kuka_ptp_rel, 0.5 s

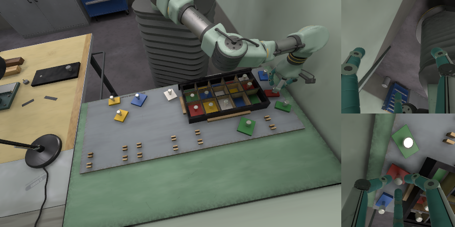R joints 73 38 -77 76 -138 108 -16, 578 -277 70, 0 0 -100, -95 -32 0, 30, tips 0 -23 146, 20 12 147, -20 12 147. L joints 159 12 -131 131 -60 85 -41, 264 158 353, -12 39 -92, 4 -92 -39, 142, tips 0 82 147, 71 -41 147, -71 -41 147. Torso joints 383. Base. Camera 347 -878 679, -26 45 -85, 93 34 -11

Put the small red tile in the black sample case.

R: PTP_REL {A1 -0.64, A2 -0.18, A3 0.02, A4 -0.32, A5 -0.06, A6 -0.75, A7 0.24}
R: GRIP(1.8)
R: SET_thumb({thumb_x 0.0, thumb_y 8.8, thumb_z 0.0})
R: SET_index({index_x -7.8, index_y -4.7, index_z 0.2})
R: SET_middle({middle_x 7.3, middle_y -5.0, middle_z 0.1})
